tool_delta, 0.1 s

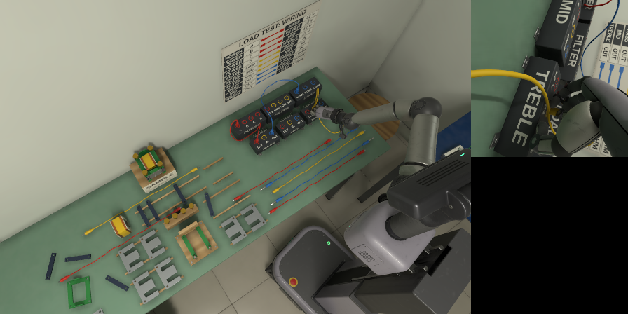R 395 1287 789, 7 70 72, -99 -2 12, 14, tips 13 21 90, 14 59 92, 6 36 62, -8 34 55. Base. Camera 1329, 1 92 40, 100 -1 0

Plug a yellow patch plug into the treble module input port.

R495489495500500500501t502499501i500499500m500500500r500500500 B500500500
